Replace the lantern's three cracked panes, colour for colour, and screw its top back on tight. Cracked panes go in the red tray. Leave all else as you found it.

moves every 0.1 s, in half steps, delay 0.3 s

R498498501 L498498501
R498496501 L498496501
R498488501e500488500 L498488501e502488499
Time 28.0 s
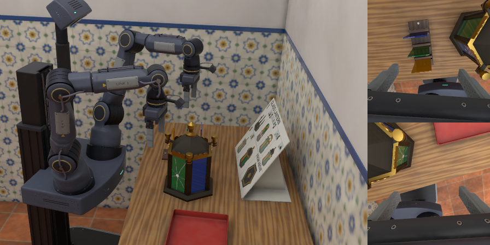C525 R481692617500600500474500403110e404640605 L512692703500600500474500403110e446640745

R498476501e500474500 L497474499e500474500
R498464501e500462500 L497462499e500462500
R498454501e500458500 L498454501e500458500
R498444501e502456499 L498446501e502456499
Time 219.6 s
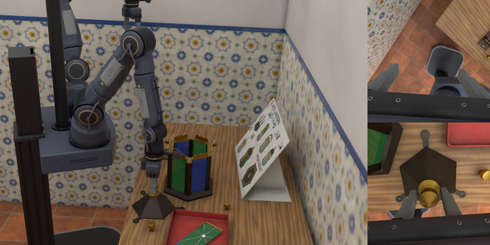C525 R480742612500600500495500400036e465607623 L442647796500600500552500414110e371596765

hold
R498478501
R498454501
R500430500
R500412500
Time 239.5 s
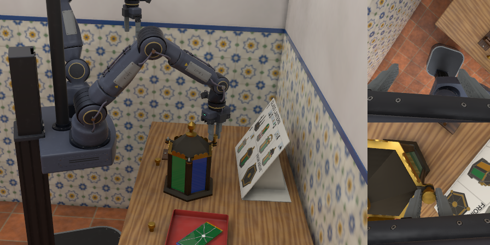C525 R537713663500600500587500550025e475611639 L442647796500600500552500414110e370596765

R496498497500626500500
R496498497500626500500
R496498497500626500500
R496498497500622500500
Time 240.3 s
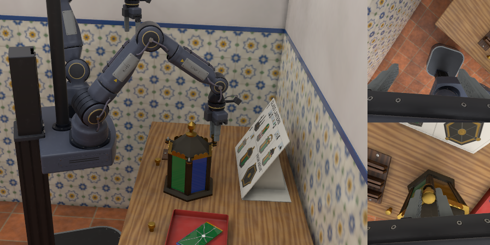C525 R537713662501600500530500404025e472610654 L442647796500600500552500414110e370596765

R496498500500624500500
R496498500500622500500
R496498500500624500500
R496498500500622500500
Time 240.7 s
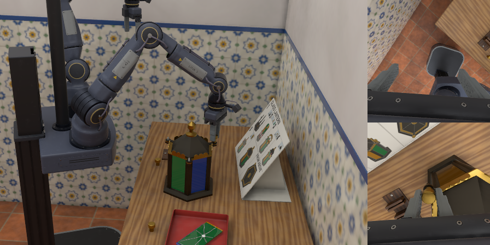C525 R537713662500600500444500417025e471611664 L442647796500600500552500414110e370596765

R496498500500624500500
R496498500500614500510
R497498499500574500500e501520533
R497498499500528500500
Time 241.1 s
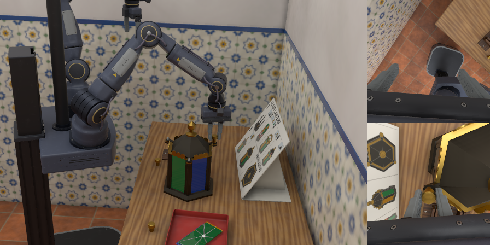C525 R537713662500600500400500493025e470614673 L442647796500600500552500414110e370596765

R497500499
R499500498500492500500
R499500498500448500500
R499500498500404500500
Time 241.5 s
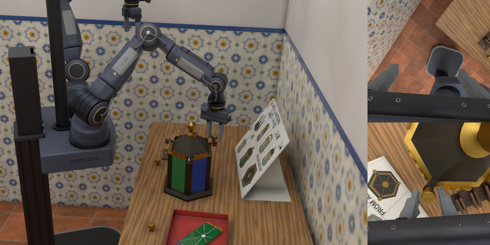C525 R536713662500600500411500546035e469617680 L442647796500600500552500414110e370596765

R496498497500380500500
R499498498500376500500
R499498498500376500500
R499498498500378500500e507490459
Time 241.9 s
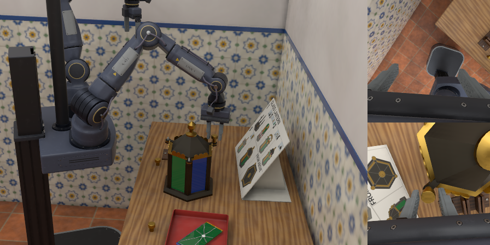C525 R536713663500600500401500513035e470615676 L442647796500600500552500414110e370596765

R497498499500376500500
R497500499500374500500
R497498499500376500500
R497498499500376500500
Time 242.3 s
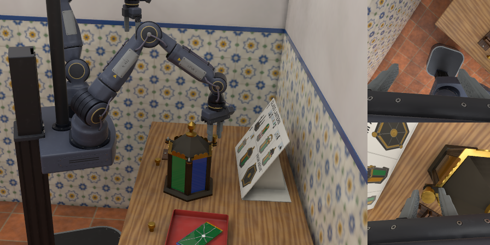C525 R536713662500600500428500431035e470612666 L442647796500600500552500414110e370596765

R499500498500376500500
R499500498500374500500
R499498498500376500500e508502467
R497498499500378500500
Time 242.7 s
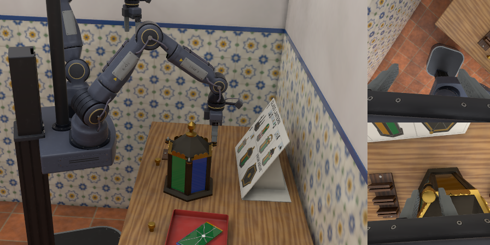C525 R536713663500600500509500400035e472610656 L442647796500600500552500414110e370596765

R497498499500376500500
R497498499500378500500
R499498498500376500500
R497500499500376500500
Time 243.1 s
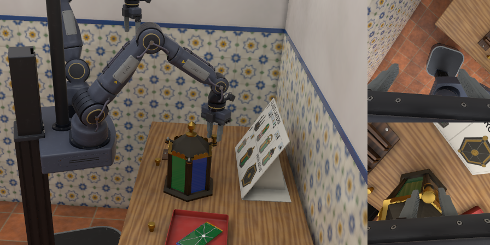C525 R536713662500600500584500446035e473610648 L442647796500600500552500414110e370596765

R499500498500378500500
R497498499500378500500
R498498501502376499500
R498498501502384499500e505508478
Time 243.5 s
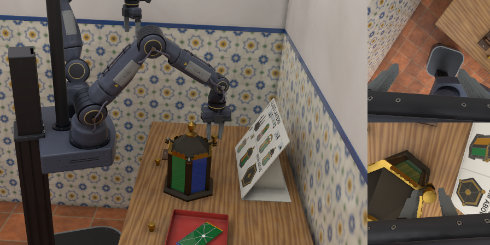C525 R536713662500600500595500532035e475611641 L442647796500600500552500414110e370596765

R499498498500424500500
hold
hold
hold
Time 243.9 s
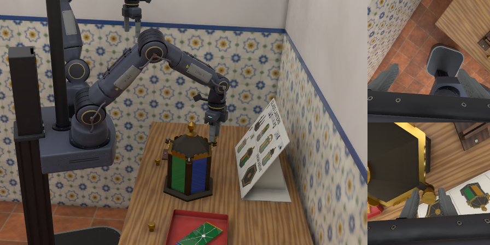C525 R536713662500600500536500593035e476613634 L442647796500600500552500414110e370596765

R497500499502500499485
hold
hold
hold
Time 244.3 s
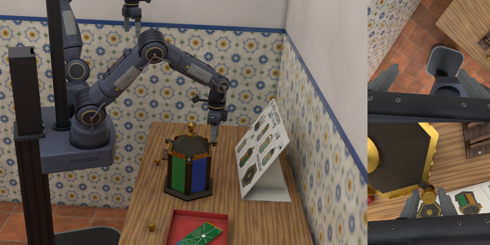C525 R536713662499600500525500597035e476613634 L442647796500600500552500414110e370596765

hold
hold
R499498498498528501500
R499498498498574501500
R499498498499610498500
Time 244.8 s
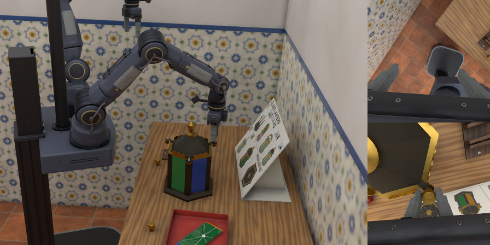C525 R536713662500600501524499597025e476613634 L442647796500600500552500414110e370596765

R499498498497622499500
R499498498498626501500
R496498497500624500500
R496498497500624500500
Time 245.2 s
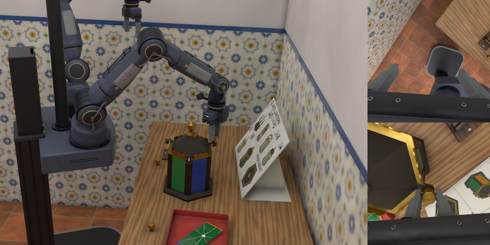C525 R536713663500600500573500569025e476612637 L442647796500600500552500414110e370596765

R496498497500622500500e494494543
R496498497498624501500
R496498497498624501500
R496498497500624500500
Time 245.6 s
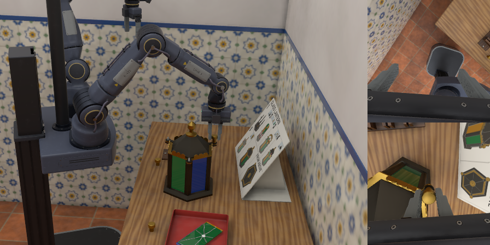C525 R537713663500600501599500486025e474611643 L442647796500600500552500414110e370596765

R495498498500622500500
R495498498501624502500
R495498498501624502500
R495498498501622502500e497508548
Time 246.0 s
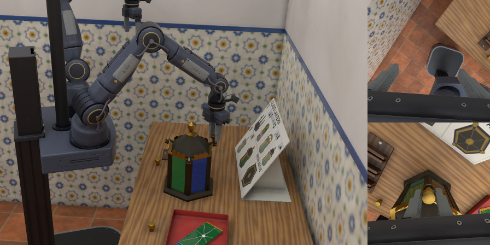C525 R537713663501600500551500414025e473610651 L442647796500600500552500414110e370596765

R495498498501622502500
R496498500501624502500
R496498500500622500500
R496498500500622500500
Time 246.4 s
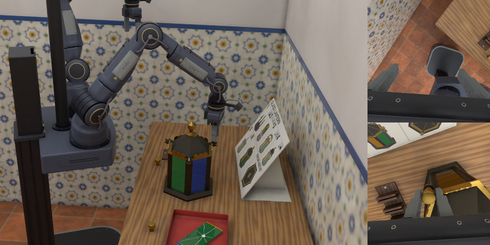C525 R537713662501600500463500407025e471610660 L442647796500600500552500414110e370596765

R496498500500622500500
R496498500500624500500e497524553
R496498500500622500500
R496498502500596500510
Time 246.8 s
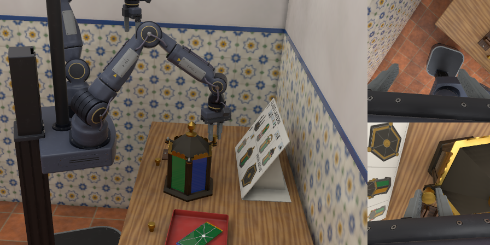C525 R537713662500600500404500471025e470613670 L442647796500600500552500414110e370596765

R498498501500548500500
hold
hold
R498498501500500500500
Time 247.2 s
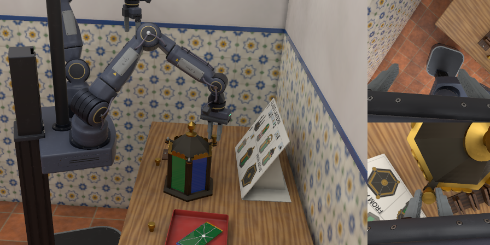C525 R536713662500600500410500544025e469617679 L442647796500600500552500414110e370596765

hold
R496500497500474500500
R496500497500424500500
R498498496500388500500
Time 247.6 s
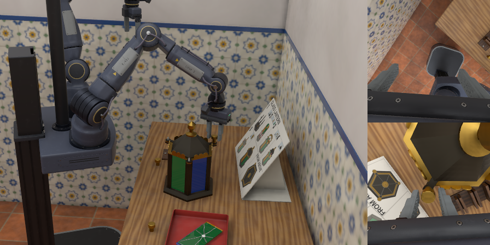C525 R536713663500600500411500546035e469617680 L442647796500600500552500414110e370596765

R499498498500378500500
R499498498501376502500e507486459
R499500498500378500500
R499500498500376500500
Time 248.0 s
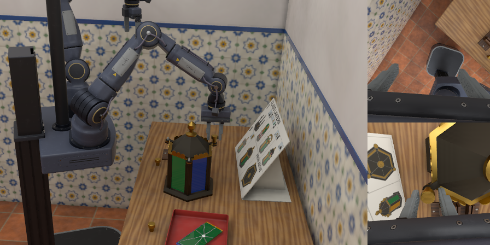C525 R536713662500600500400500490035e470615674 L442647796500600500552500414110e370596765

R497498499500378500500
R499498498500376500500
R497498499500376500500
R497498499500378500500
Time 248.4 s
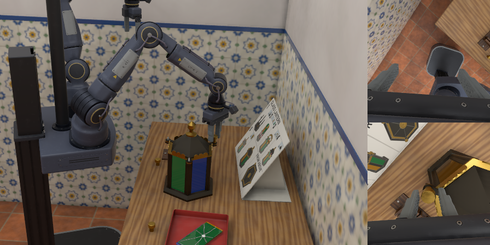C525 R536714662500600500445500416035e471612665 L442647796500600500552500414110e370596765

R497498499500376500500
R499500498500378500500e508502467
R499498498500376500500
R497498499500378500500
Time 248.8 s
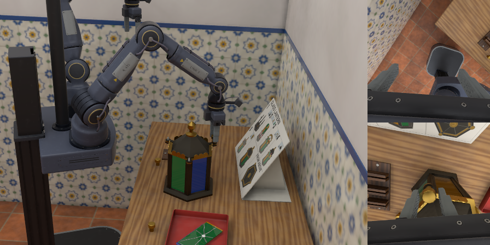C525 R536713662500600500531500405035e472610655 L442647796500600500552500414110e370596765

R497498499500378500500
R497500499500376500500
R499500498500374500500
R497500499500376500500
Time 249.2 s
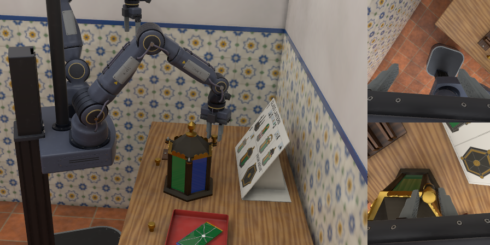C525 R536713662500600500594500465035e473610647 L442647796500600500552500414110e370596765

R498498501500378500500
R498498501500378500500e506508475
R499498498500378500500
R499498498500404500500
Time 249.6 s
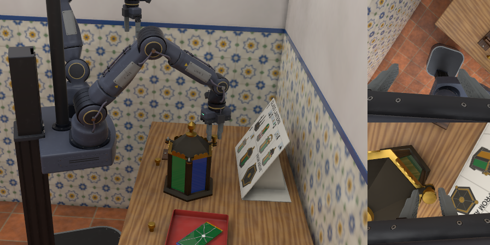C525 R536714662500600500585500552035e475612639 L442647796500600500552500414110e370596765

R499498498502450499500
hold
hold
hold
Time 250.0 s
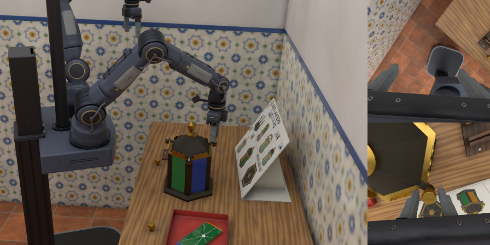C525 R536713662500600500526500597035e476613634 L442647796500600500552500414110e370596765

R497498499500500500479
hold
hold
hold
hold
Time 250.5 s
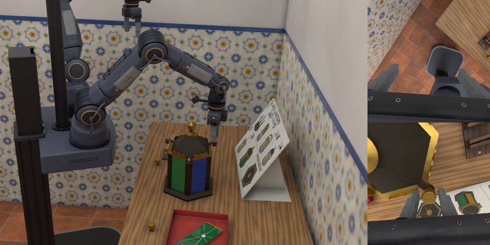C525 R536713662500600500524500597035e476613633 L442647796500600500552500414110e370596765

hold
R497500499500526500500
R497500499500568500500
R497500499500600500500
R497500499500612500500
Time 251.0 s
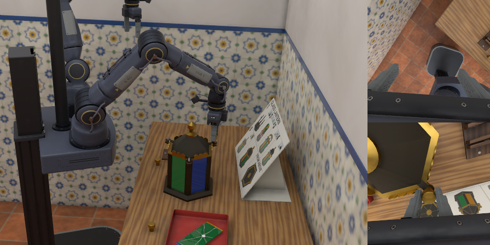C525 R536713662500600500524500597024e476613633 L442647796500600500552500414110e370596765

R497500499500614500500
R497500499500614500500e495494536
R496500497500612500500
R496500497500614500500
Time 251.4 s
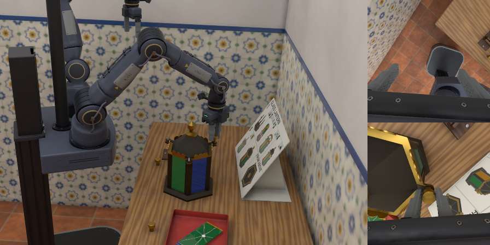C525 R536713663500600500576500565024e475612637 L442647796500600500552500414110e370596765

R496500497500612500500
R496500497500612500500
R496500497500614500500
R496500497500614500500e497500544
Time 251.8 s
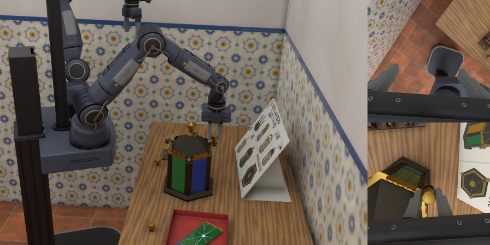C525 R537713663500600500599500488024e474611644 L442647796500600500552500414110e370596765

R495500498501616502500
R495500498501614502500
R495500498501612502500
R495500498501614502500
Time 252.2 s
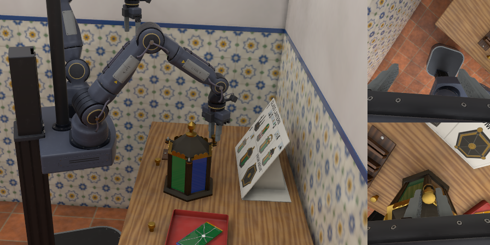C525 R537713663501600500559500420024e473610651 L442647796500600500552500414110e370596765

R495500498501614502500
R496500500501612502500
R496500500500612500500e496512546
R496500500500614500500
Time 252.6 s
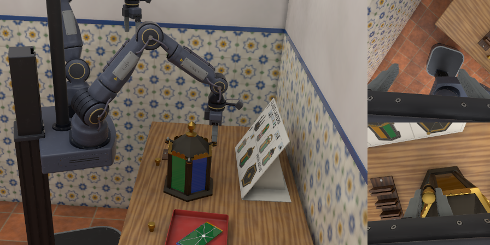C525 R537713662501600500481500402024e472610659 L442647796500600500552500414110e370596765

R496500500500602500500
R496500500500578500500
R496500500500564500500
R496500500500560500500
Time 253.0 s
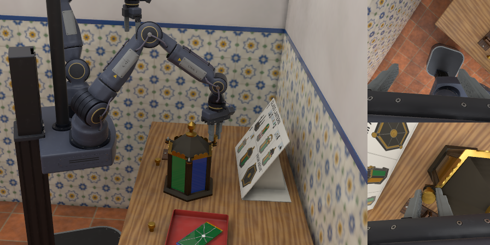C525 R537713662500600500415500448024e471613668 L442647796500600500552500414110e370596765

R496500502500546500500
R496500502502522499500
R496500502502508499500
hold
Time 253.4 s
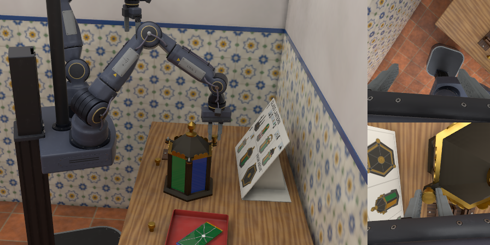C525 R537714662500600499400500497024e470615674 L442647796500600500552500414110e370596765

hold
R496500502500500500511
hold
hold
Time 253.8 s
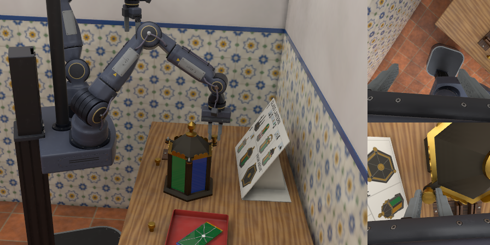C525 R537714662500600500400500507024e470615674 L442647796500600500552500414110e370596765

hold
R499498498
hold
hold
hold
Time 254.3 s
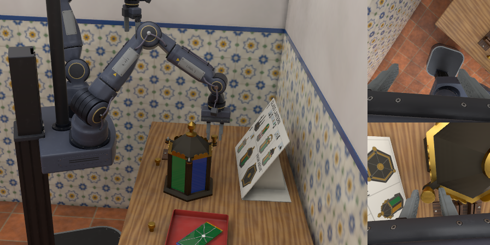C525 R536713663500600500400500507035e470615675 L442647796500600500552500414110e370596765

hold
hold
R498500496
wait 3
R497472499e491494504
R496444497
R497424490500498500500
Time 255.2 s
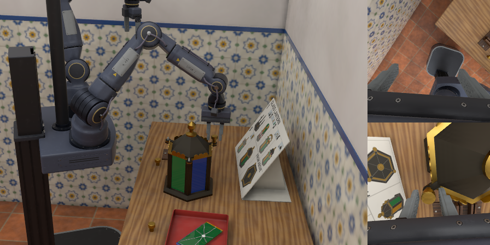C525 R536714662500600500400500507035e470615675 L442647796500600500552500414110e370596765

R497428475500494500500
R496470437500484500500
R494514401500474500503
R493542381500470500500
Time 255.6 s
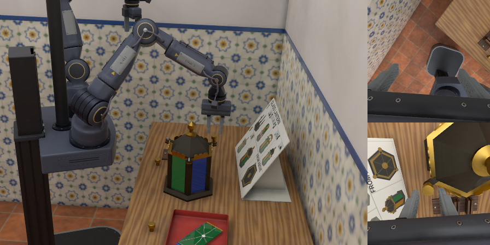C525 R536704662500600500400500506035e467612674 L442647796500600500552500414110e370596765

R491546382500468500500
R487546382500468500500
R481544384500468500500
R472546384500468500500e525514437
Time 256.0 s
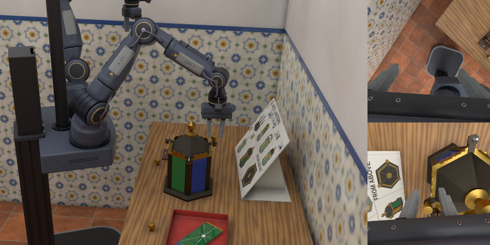C525 R536704644500600500400500491035e469609663 L442647796500600500552500414110e370596765

R463548393500466500503
R449550400500466500500
R434550406500464500500
R419550413499464498500
